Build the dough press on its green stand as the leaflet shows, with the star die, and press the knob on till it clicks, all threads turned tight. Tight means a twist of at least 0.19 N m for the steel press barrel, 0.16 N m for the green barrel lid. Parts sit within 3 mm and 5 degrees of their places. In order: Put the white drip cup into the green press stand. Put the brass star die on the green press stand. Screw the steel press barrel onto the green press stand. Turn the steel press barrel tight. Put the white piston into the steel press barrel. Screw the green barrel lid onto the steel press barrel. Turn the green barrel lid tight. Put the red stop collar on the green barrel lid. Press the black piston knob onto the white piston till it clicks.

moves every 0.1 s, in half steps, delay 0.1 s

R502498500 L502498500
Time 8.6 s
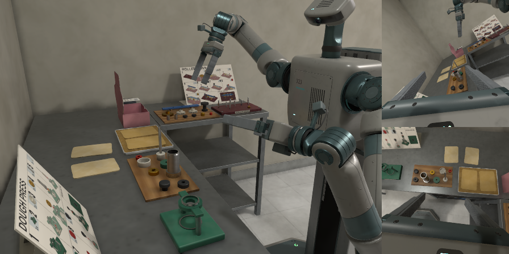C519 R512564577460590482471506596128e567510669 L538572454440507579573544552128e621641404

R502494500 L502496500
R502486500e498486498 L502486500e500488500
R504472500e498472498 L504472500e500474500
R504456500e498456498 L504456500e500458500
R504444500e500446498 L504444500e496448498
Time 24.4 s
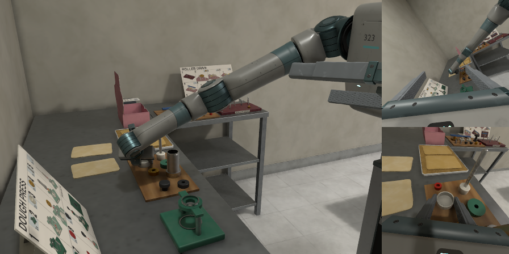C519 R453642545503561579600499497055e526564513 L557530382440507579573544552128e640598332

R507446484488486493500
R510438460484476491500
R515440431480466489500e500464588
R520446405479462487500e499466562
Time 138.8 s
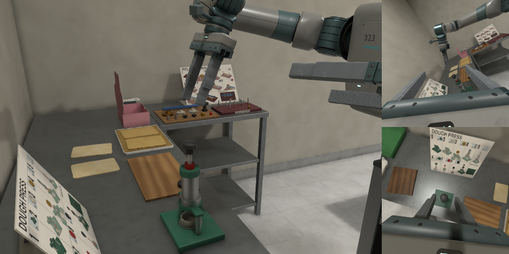C519 R504552440465592480450500587060e521492539 L557530382440507579573544552128e640598332

done
